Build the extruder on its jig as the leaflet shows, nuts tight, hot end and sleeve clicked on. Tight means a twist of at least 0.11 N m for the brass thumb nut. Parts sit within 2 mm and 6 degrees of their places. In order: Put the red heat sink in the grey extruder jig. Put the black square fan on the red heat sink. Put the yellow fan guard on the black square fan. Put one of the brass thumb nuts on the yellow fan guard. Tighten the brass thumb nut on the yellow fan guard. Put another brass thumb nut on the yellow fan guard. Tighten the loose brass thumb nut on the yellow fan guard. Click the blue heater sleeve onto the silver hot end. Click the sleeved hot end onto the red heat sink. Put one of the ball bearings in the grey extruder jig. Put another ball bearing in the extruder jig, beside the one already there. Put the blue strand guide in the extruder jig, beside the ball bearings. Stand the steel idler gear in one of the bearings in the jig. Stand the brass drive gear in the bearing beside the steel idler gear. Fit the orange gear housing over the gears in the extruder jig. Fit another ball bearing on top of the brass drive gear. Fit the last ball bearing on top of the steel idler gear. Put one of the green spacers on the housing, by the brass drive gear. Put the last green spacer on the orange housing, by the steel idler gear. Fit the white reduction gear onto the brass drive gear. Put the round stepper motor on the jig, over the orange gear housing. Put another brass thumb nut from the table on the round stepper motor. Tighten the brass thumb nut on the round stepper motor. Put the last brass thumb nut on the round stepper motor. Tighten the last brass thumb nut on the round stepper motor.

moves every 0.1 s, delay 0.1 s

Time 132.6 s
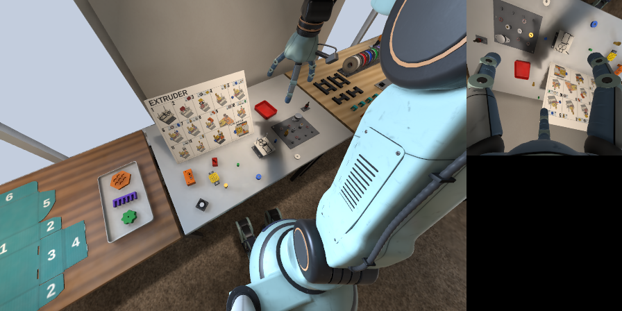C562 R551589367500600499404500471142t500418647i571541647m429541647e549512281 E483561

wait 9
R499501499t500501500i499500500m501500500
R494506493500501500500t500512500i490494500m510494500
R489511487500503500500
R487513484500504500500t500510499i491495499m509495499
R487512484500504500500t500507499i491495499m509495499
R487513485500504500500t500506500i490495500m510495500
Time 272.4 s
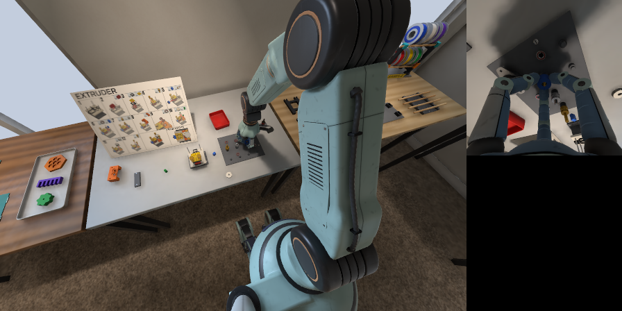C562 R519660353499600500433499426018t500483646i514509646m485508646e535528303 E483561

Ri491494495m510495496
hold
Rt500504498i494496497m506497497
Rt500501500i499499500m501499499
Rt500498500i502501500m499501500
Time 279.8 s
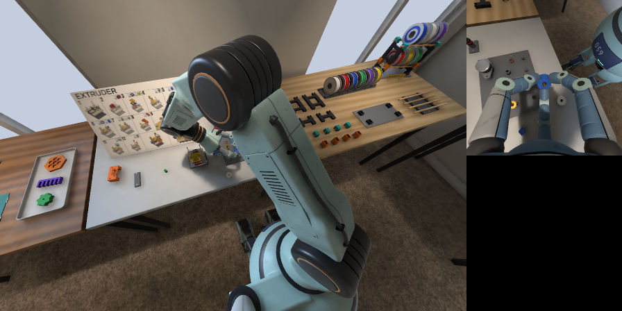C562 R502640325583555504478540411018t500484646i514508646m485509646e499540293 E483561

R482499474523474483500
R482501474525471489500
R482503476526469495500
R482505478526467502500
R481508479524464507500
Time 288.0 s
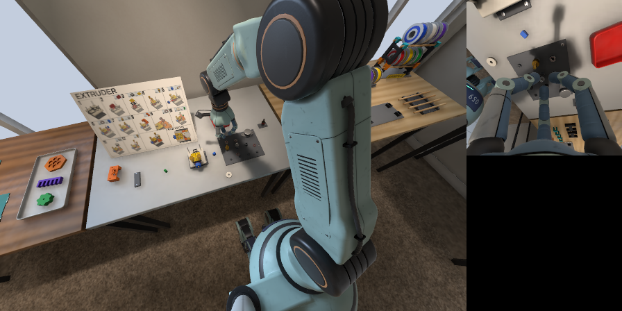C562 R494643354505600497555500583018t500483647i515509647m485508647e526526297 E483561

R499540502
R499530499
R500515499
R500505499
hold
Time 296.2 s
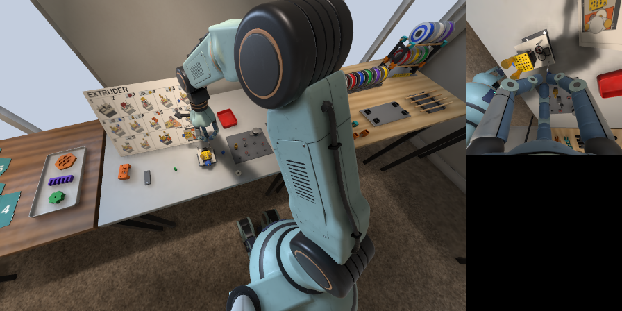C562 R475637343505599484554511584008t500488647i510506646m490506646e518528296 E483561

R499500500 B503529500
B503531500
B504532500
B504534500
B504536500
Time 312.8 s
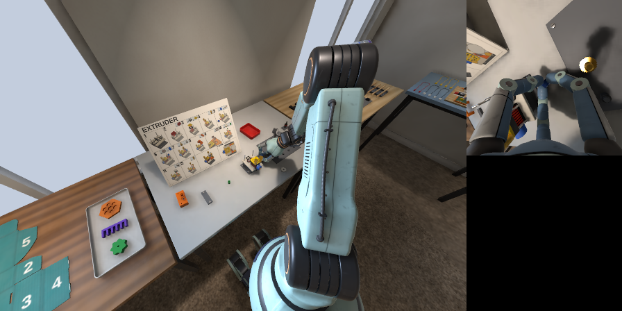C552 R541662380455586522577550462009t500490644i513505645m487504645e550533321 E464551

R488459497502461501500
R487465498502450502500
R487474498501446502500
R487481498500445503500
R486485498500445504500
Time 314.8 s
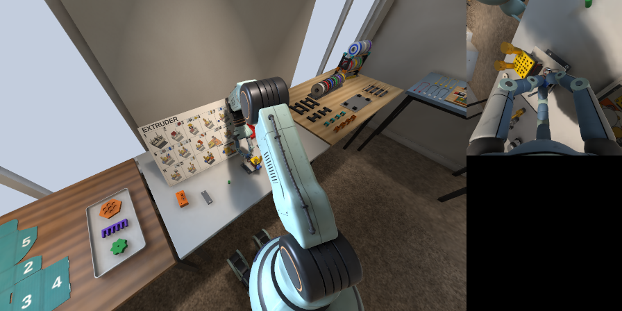C552 R522655373528579446449560562009t500490644i513505645m487504645e521557336 E464551

R500502501
R500504501501500500500
R500505500
R500503500
R500502501m508499497
hold
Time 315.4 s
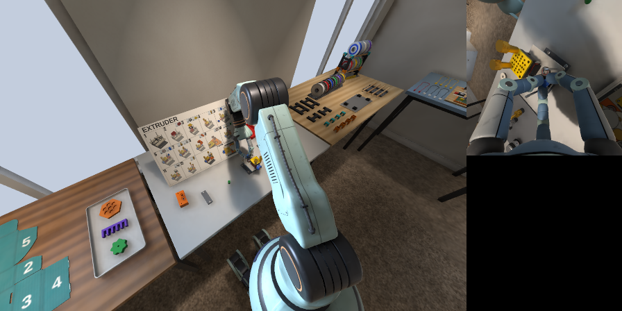C552 R522657373528580447449559562009t500490644i513505645m487504645e521558336 E464551

R501500502501500500500
R501500502502500500500
R500500500505500500500
R500500498508500500500
R500501497509500500500i492499497
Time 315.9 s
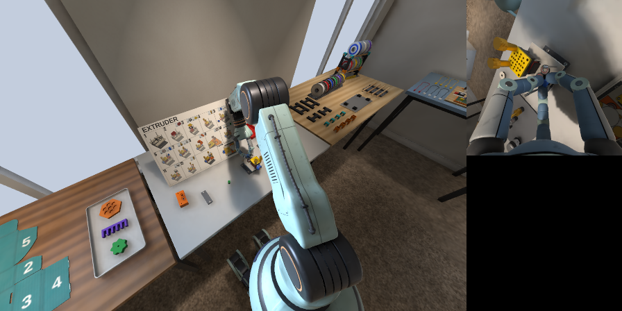C552 R522657373528583451449556566009t500490644i513504645m487504645e521554334 E464551

R499501497508500500500
R500501498506499500500
R500501499504499500500
R500501499502500500500
hold
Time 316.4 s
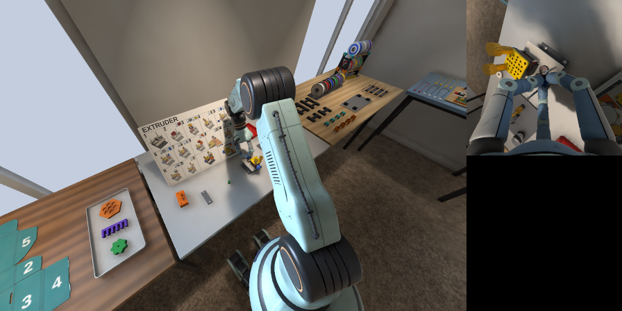C552 R522658373528588461449548571009t500490644i513505645m487504645e521549330 E464551

hold
hold
Ri496499499m504500499
Ri499500500m501500500
Rt500498500i502501500m498501500
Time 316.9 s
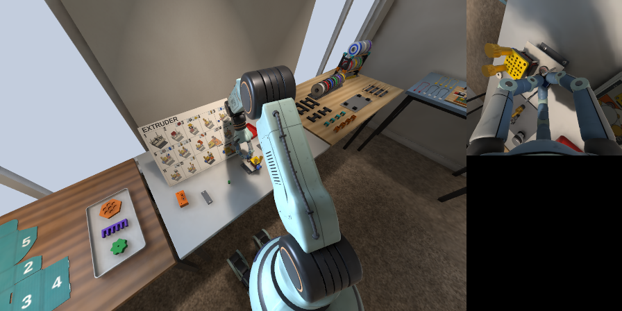C552 R522658372528588461449548571010t500490644i513505646m487505646e521549330 E464551

Rt500495500i503502499m496502499
hold
Rm498502500
Rt500496501i502502501m499502501
Rt500496502i501503501m499503501
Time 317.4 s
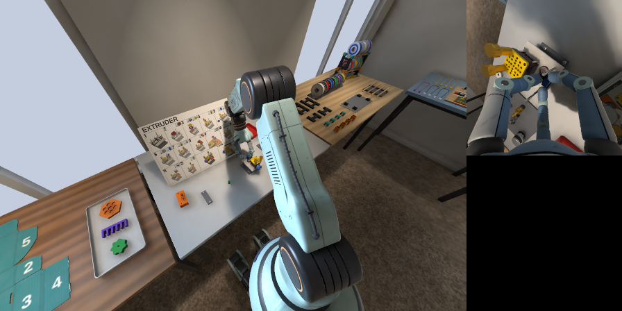C552 R522658372528588461449548571018t500485644i516507645m483507645e521549330 E464551

Rt500496502i501503501m499503501
Rt500497502
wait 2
R500486500t500499500
R501472502501501500500t500503500i497499501m503499501
R504464509502505501500t500504499i497498499m504498499
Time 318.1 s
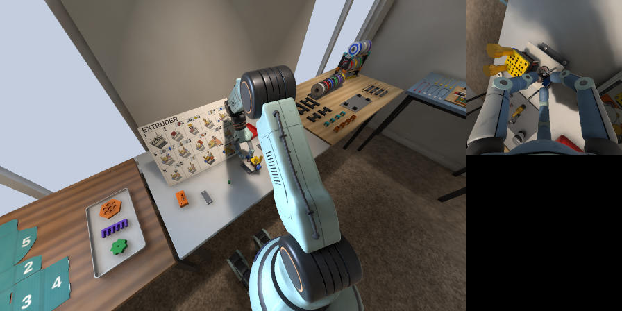C552 R522654372528588461449548571024t500480647i517510646m482510646e522546328 E464551

R510465518504512502500t500503500i497499500m503499500
R522482530508525504500t500503499i496498498m504498498
R535502536512536505500t500499500i501500500m499500500
R543511533515542504500t500503499i497498499m503498499
R546511525517544502500t500499501i501500501m499500501
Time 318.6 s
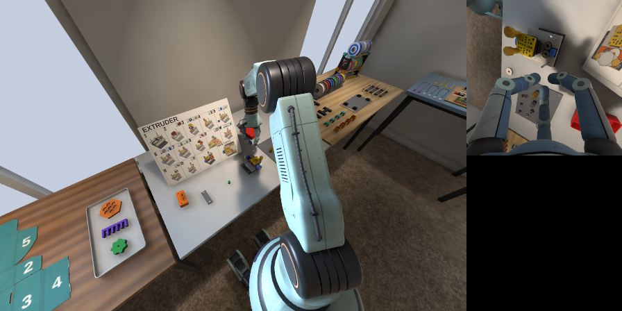C552 R533645386507594467483534593016t500484646i514508646m486508646e535544330 E464551

R547510518517544499500
R549510515516543497500m499501501
R548511512514538495500
R543511509511531494500
R530513505507520495500
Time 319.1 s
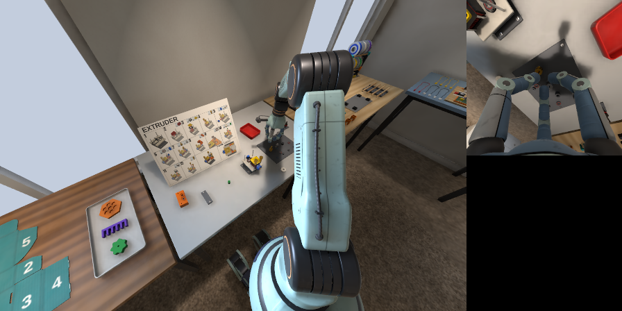C552 R558651396496600495555506583017t500483647i514508646m486508646e547540328 E464551

R519516503504511497500
R508510502502504498500
hold
R500500500500500500500
hold
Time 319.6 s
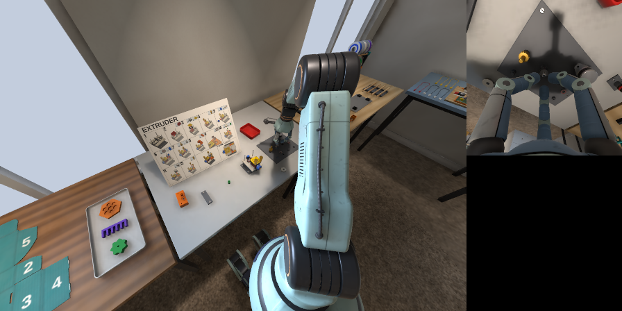C552 R565656398500600501568500574017t500483647i514508646m486508646e549541329 E464551

R500501500
hold
hold
R499506500
R499512501
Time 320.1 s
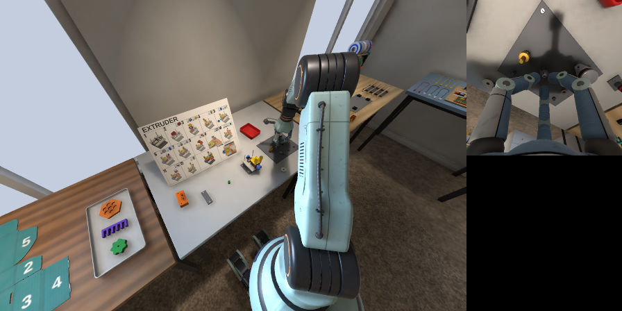C552 R565657398500600500568500574017t500483647i514508646m486508646e549542329 E464551

R499514501
R499510500
R500506500
R500502500
hold
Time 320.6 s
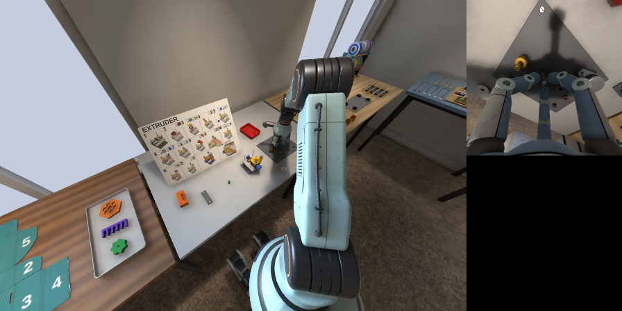C552 R565662398500600500568500574017t500483647i514508646m486508646e549544331 E464551

Rt500506500i496498500m504498500
hold
Rt500506500i496498500m504497500
Rt500506500i496498500m504497500
Rt500506500i496498500m504497500
Rt500501499i496498500m500500499
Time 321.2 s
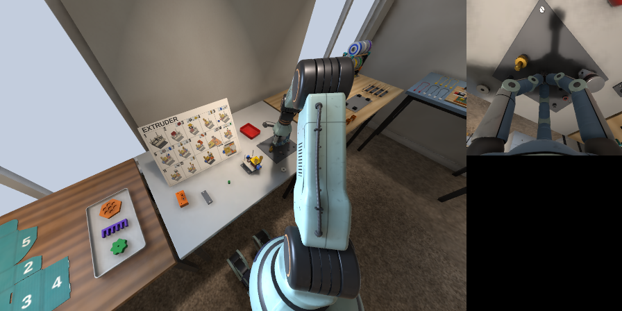C552 R565662398500600500568500574006t500491648i510505647m490506647e549544331 E464551

Rt500504498i497498498m504497497
Rt500507496i493496496m509495495
hold
hold
R498484499i494496496
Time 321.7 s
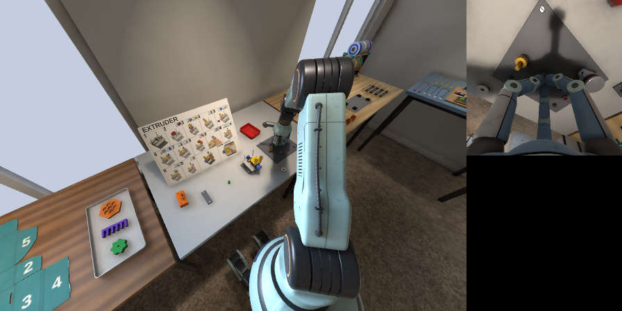C552 R565662398500600500568500574004t500492647i508505647m490506647e549544331 E464551

R494469496500499500500t500506497
R479464485500497499500
R463467474499496499500
R452473467499494500500
R448478463499493500500i493496496m509494495
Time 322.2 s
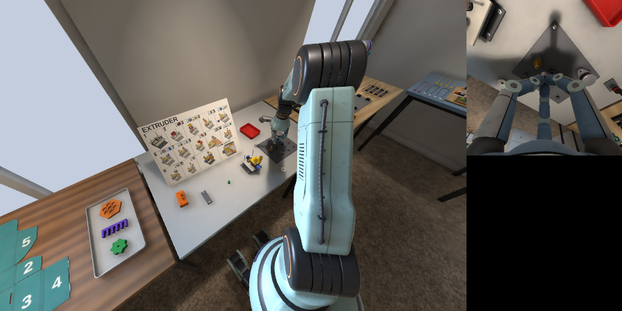C552 R554646390501600500564499577004t500492647i508505646m491506647e541531318 E464551

R447481462498492500500t500507496i492495495m510493494
R448486463498493500500t500508496i491495495m511493494
R458505471498494500500
R472525481m510493494
R485533491t500507497i492496496m509494495
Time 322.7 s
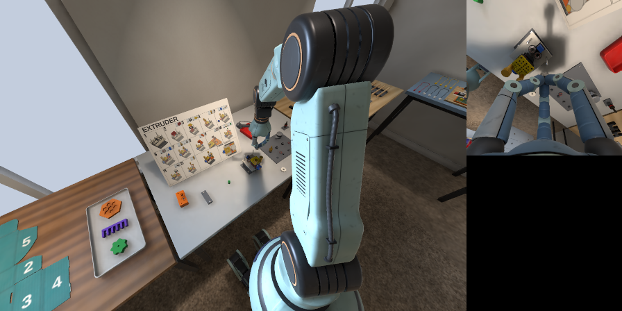C552 R529642372502600499554500584003t500492647i508505646m491506647e532524308 E464551

R495530497t500508496i491495495m510494494
R500517499
Rt500507497i492496496m509494495
R500500500t500506497i494497496m507495495
R500500500500499500500
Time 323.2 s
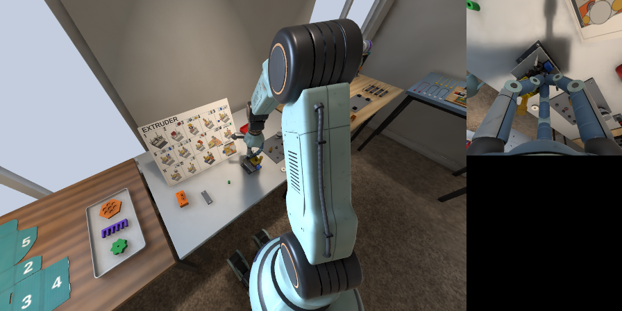C552 R526653370502600498554501584003t500492647i508505646m491506647e531527311 E464551

hold
Rm508495496
hold
R500501501
R501502501
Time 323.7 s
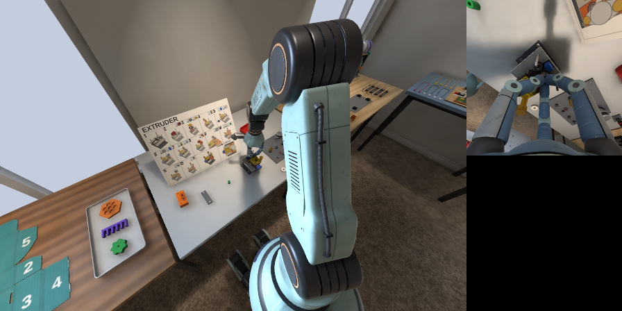C552 R526653370502600498553501585003t500492647i508505646m491506647e531527312 E464551

R501503501
R500503500
R500504500
R500504500
R500500500i492496496m509494495
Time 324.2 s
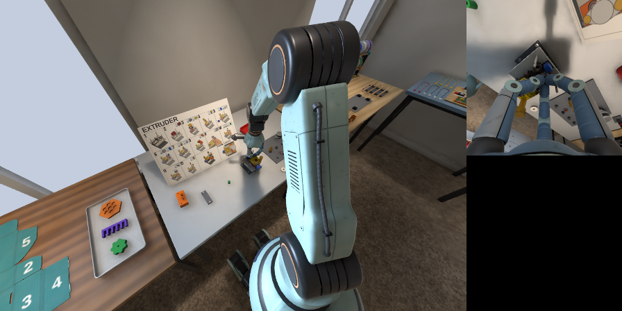C552 R526654371502600498553501585003t500492647i508505646m491506647e531527312 E464551

hold
Rt500507497
hold
R500500500
hold
Rt500505497i494497497m508495496
R500498500
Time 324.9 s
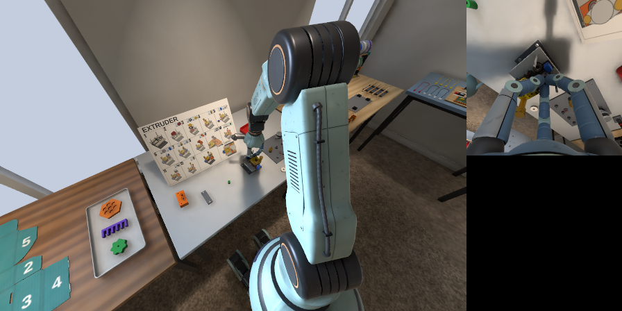C552 R526654371502600498553501585003t500492647i508505646m491506647e531527312 E464551

R500497500
hold
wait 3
R500501500
R500502500
R500503500
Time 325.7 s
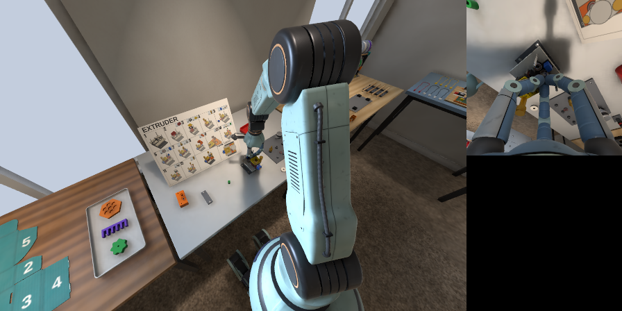C552 R526653371502600498553501585004t500492647i508505646m491506647e531527312 E464551

R500503500
R500500500
Rt500507496i492496496m509494494
hold
Rt500507497
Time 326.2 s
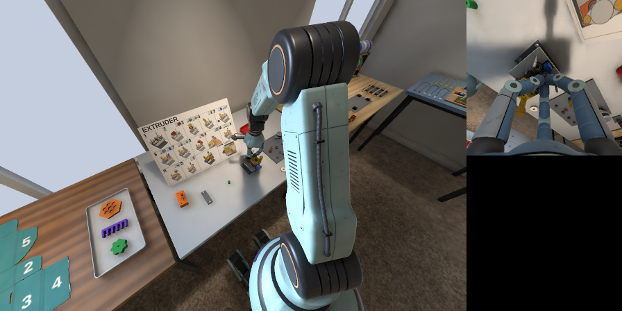C552 R526654371502600498553501585003t500492646i508505646m491506646e531527312 E464551

Rm509494495
hold
Rt500506497i494497497
Rm508495496
R500502500
